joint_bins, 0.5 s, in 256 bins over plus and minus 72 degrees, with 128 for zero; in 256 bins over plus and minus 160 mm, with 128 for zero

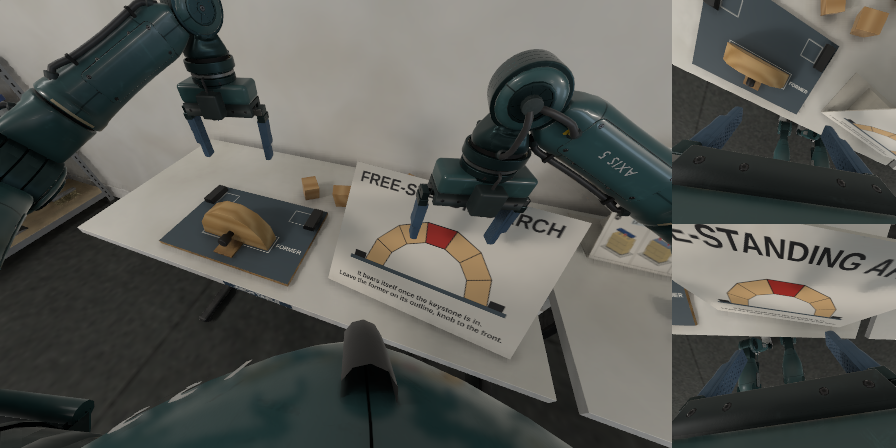R joints 75 39 -58 117 -91 115 -105, 387 -155 250, 0 0 -100, 0 -100 0, 110. L joints 88 38 -63 83 85 -115 43, 518 235 302, 0 0 -100, 0 -100 0, 110. Torso joints 353. Base. Camera 110 6 540, 69 7 -72, 9 -100 0

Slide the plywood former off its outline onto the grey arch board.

128 129 128 128 128 128 128 255 128 128 128 128 128 128 128 255 128 124 166 123
